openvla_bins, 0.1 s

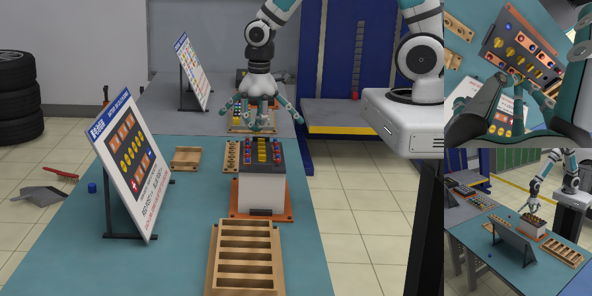R 95 -62 1530, -1 94 35, -31 33 -89, 4, tips 0 -6 146, 113 -37 129, 7 10 145, -6 10 145, -113 -37 129. Base. Camera 684, 1 -94 -34

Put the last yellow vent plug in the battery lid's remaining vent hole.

131 136 109 128 114 123 0 128 128 128 128 128 128 128 128 128 128 128 128 128 128 128 128 128 128
